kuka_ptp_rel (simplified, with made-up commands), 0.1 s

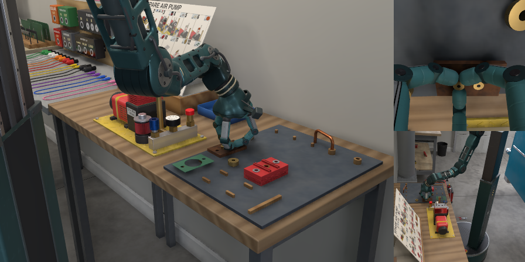R joints -67 17 72 -36 -70 -113, 306 368 6, 0 0 -100, -99 -11 0, 10, tips 0 -11 135, 8 5 136, -18 10 136. Torso joints 787. Base. Camera 253 -648 468, -3 93 -38, 100 2 -3

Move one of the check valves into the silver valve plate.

PTP_REL {A1 -0.03, A2 0.03, A3 0.43, A4 0.08, A5 -0.39, A6 -0.27}
GRIP(0.0)
